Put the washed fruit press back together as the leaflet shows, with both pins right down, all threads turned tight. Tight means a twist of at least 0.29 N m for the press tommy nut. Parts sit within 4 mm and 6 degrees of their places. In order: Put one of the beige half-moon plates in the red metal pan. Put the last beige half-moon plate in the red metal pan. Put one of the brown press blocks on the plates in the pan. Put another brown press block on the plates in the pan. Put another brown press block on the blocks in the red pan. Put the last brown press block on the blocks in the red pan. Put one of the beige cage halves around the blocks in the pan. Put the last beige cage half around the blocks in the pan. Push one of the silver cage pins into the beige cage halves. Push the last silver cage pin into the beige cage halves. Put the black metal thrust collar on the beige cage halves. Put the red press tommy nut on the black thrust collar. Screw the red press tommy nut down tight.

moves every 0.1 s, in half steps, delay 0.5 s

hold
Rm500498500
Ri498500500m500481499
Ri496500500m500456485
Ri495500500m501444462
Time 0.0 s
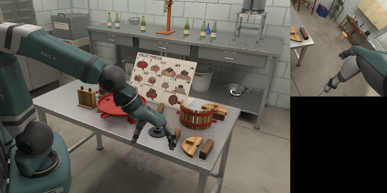C526 R511609400500600501599500485096t515488623i521606624m504606625e398531412

Ri496500500m502457456
Rm502480467
hold
Rm501498493
Rt500501501i500498501m500500495
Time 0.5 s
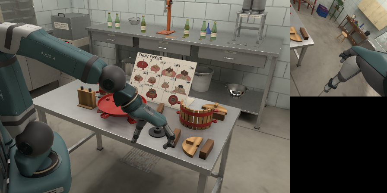C526 R511609400500600501599500485087t515488623i519605624m504575619e398531412

R506506511498494499500t500511501i500483501
R516514529496484498500t500512501i500484501
R527524544492476499500t500513501i500487500
R534532558490470498500t500509501i500489500
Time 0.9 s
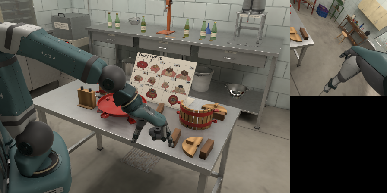C526 R511609400500600501599500485072t515488623i516605624m506544579e398531412

R539538571489466495500i499487500
R543540582489462495500t500503498i500487500
R546542585487460494500t500507499i500489500
R545544587488460493500t500510500i500495500
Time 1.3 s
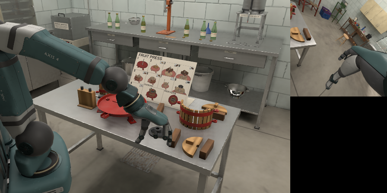C526 R513611404501600498600499493056t515496624i516590625m506544574e400530411

R545546587488462493500t500511500i500496500
R545546589488464493500t500511500
R545544589489464491500t500510500
R545544589489466491500t500504499i500493499m500500499
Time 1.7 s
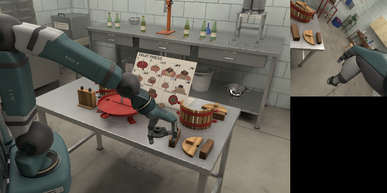C526 R522619418505599490598497520040t515505625i515576625m506544574e411529410

R545544587489468491500t501515497i502481496m500500497
R543544586487468490500t500505499i500495499m500499500
R543544586488468488500t501514497i501491497m500500498
R543546586490470489500t499495501i498512502m500500502
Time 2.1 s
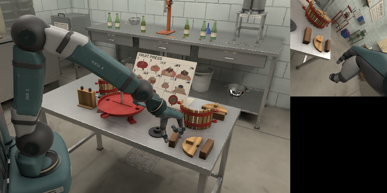C526 R533629436514597482588496547026t515517625i515572625m506544574e428530412

R542544584490472489500i499510502
R541542581490474489500t499492502
R536536572491476490500
R529532560492480492500
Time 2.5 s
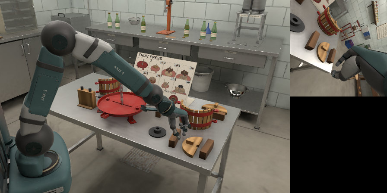C526 R543639454525594477574497568009t516528623i516560623m506543573e444534419

R520522544494486493500
R515514530496490494500
R509508519
R502506510
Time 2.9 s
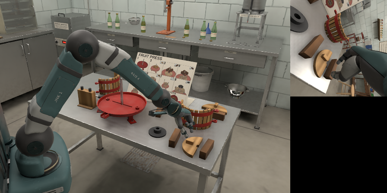C526 R553648471537590475558499581018t515524624i515570625m506544574e457542429

R500502504500498500500
hold
hold
R500502500
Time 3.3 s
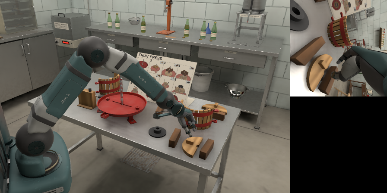C526 R558652479543587475550500587019t515523624i515570625m506544574e463548434

R500516500
R500534500
R500546500
R499548497501500498500
R499536497
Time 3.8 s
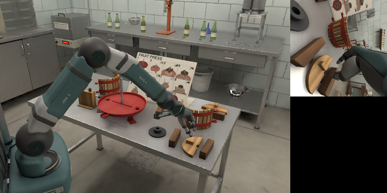C526 R558653480543587475549500587019t515523624i515570625m506544574e464549435

R498522499
R498512499
R500504500
hold
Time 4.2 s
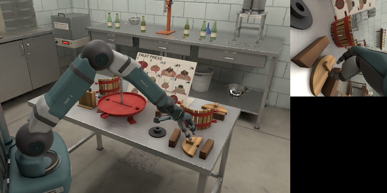C526 R559659480543587475549500587019t515523624i515570625m506544574e467552436

R500500500
hold
hold
R500500500t500506500i500495500
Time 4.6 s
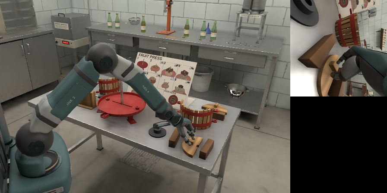C526 R558665479544586476549500587019t515523624i515570625m506544574e469555438

hold
Ri500495500
Rt500505500i500495500
Rt500504500i500495500
Rt500504500i500495500
Rt500504500i500495500
Rt500501499i500498499
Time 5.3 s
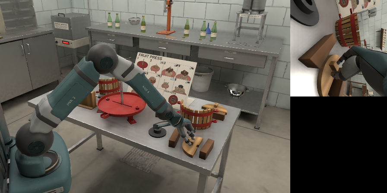C526 R558665480544586476549500587014t515527624i515567625m506544574e469555438

Rt501505498i501494498m500500498
Rt501506498i501494498m500500497
R500500500498498499500
R498500499495494496500t500506499m500500497
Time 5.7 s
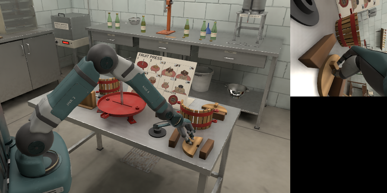C526 R558665479544586476549500587007t515531624i516562626m506544574e469555438

R496502498495492491500m500500497
R496502498495490487500i501494498m500500497
R496502498492486483500
R496502500492486483500m500500497
R496502500492488483500
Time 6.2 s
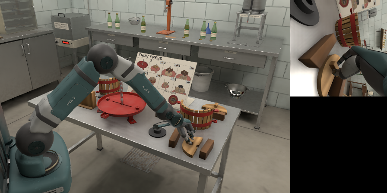C526 R558665479544586475549500587006t515532624i516561625m506544572e469555438

R498502499494490484500
R498502499497492488500m500500497
R498502499497496492500
R500502500498498495500
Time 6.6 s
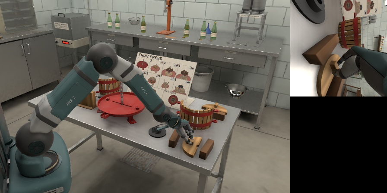C526 R558666479554580476541500591006t515532624i516561625m506544569e469555438

R500500500499498497500
R500500500
hold
hold
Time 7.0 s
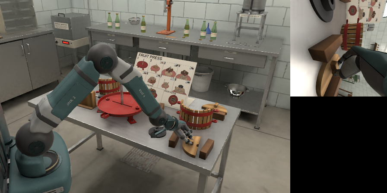C526 R558666479565573477534500594006t515532624i516561625m506544566e469555438

hold
Rt501511497i501491498
R500498500t502515495i502486496
R500488500t502516495i502486495m500501499
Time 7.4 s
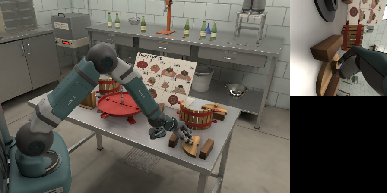C526 R558666479567571477532500595006t515532624i516560625m507544564e469555439

R500474500t502516495i503485495
R498458499
R493446497t501516495
R482434497
R467426495500498500500
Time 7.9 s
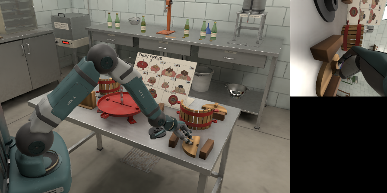C526 R558665479567571477533500595005t515533624i516560625m507544564e469555439

R449428491
R434434487500496500500
R423440487500496500500
R419444487499494502500
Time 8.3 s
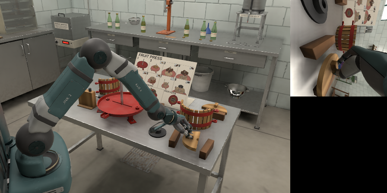C526 R557655479567571477532500595005t515533624i517560626m507545563e465550436

R419446485499494502500
R421446486500494500500
R427452488502494501500t503515495i501484494m500500499
R437458490501496503500
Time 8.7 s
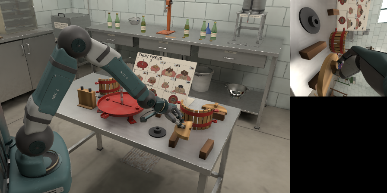C526 R544640477568571479530500595005t515533624i517561626m507545563e451539430

R451468492499496502500
R462476492499496502500
R480486496
hold
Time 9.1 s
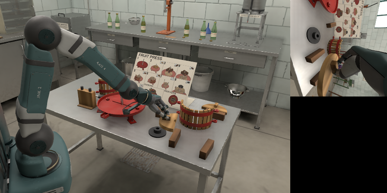C526 R527628474569571483525499597005t515533624i517561626m507545563e432531421

hold
hold
hold
B500500497
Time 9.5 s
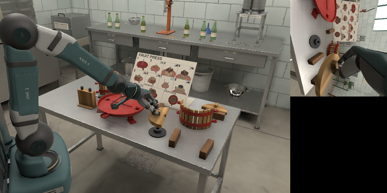C526 R517622473568571485522500597005t516533624i516560625m507545562e419529413

B500500487
B500500472
B500500458
B500500447
R501498498 B500500438
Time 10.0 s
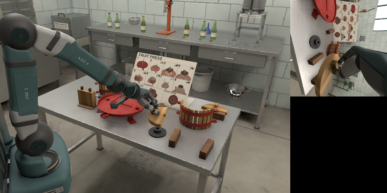C526 R517622473568572484523500597005t516533624i516560625m507545562e418529412

B500500431
Rt500515495 B500500428
B500500428
B500500430
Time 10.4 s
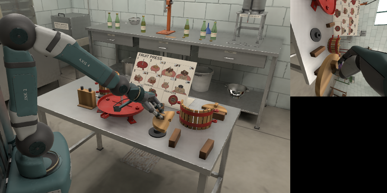C526 R523622461566572478532500595005t516533624i516560625m507545562e419529411

B500500436
B500500444
R498500499 B500500454
B500500467
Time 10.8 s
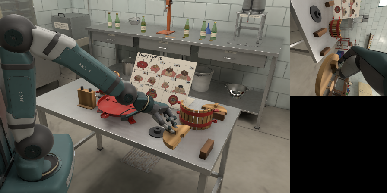C526 R532622434560572464551500586005t516533624i516560625m507545562e420529407

R500500500 B500500481
B501500494
R499498502 B507500500
B517500502
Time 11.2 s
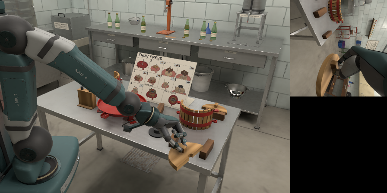C526 R536622409552572454566500575005t516533624i516560625m507545562e421529403

B527500501
R504502500500500500500 B536500500
B545500500
B552500500
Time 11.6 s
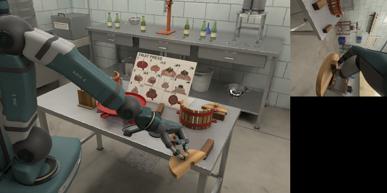C526 R536622403550572451570500571005t516533624i516560625m507545562e421529402

R503502499 B557500500
B562500500
B565500500
B567500500
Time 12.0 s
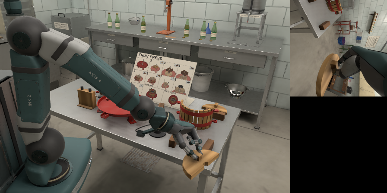C526 R549621402550571452570499572005t516533624i516560625m507545562e431529401

B567500500
B566500500
B563500500
B558500500
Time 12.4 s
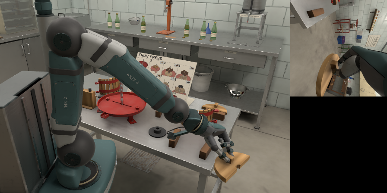C526 R575622399550571452570499572005t516533624i516560625m507545562e456529398

B552500500
B546500500
B538500500
B529500500
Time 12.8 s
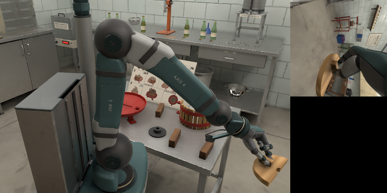C526 R604622396550572452570500572005t516533624i516560625m507545562e486529396

B520500500
B510500500
B502500502
B499500507
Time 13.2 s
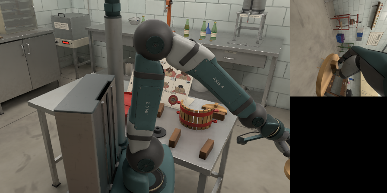C526 R627622394550572452570500572005t516533624i516560625m507545562e509529393

B500500513
B500500519
B500500525
B500500532
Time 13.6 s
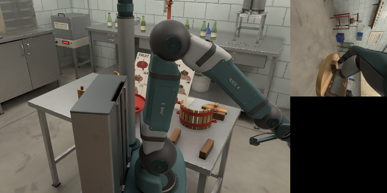C526 R634622393550572452570500572005t516533624i516560625m507545562e519529392

B500500538
B500500543
R499498502 B500500548
B500500553
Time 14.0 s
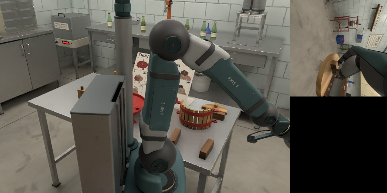C526 R634622399552572454566500575005t516533624i516560625m507545562e519529393

B500500557
B500500562
B500500566
B500500570
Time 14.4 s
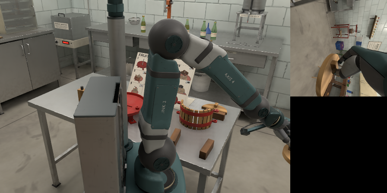C526 R632622416558572461557500582005t516533624i516560625m507545562e518529395

R499500502 B500500574
B500500576
B500500579
B500500581
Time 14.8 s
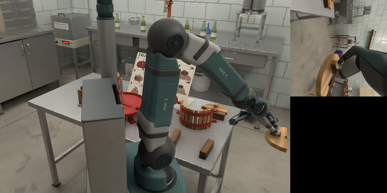C526 R626622439564572472541499591005t516533624i516560625m507545562e518529398

B500500582
B500500583
B500500584
B500500585
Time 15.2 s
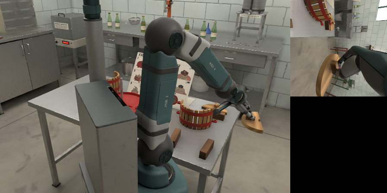C526 R612622467569572487519499598005t516533624i516560625m507545562e516529403

B500500584
B500500583
B500500581
B500500580
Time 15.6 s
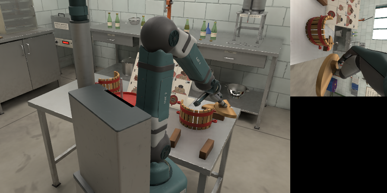C526 R590622493570572505494499600005t516533624i516560625m507545562e514529407

B500500577
B500500575
B500500572
B500500568
